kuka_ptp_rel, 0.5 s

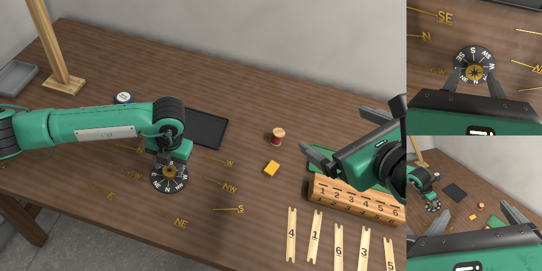R joints 32 50 -1 126 -108 79 -18, 569 -296 389, 70 50 -51, 70 -63 34, 110. L joints 57 17 -70 89 -122 97 68, 578 24 50, -1 1 -100, 7 -100 -1, 56. Torso joints 672. Camera 168 -187 782, 59 18 -78, 37 -92 7

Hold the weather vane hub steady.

L: PTP_REL {A1 -0.61, A2 -0.01, A3 -0.50, A4 -0.61, A5 -0.57, A6 -1.01, A7 -0.31}
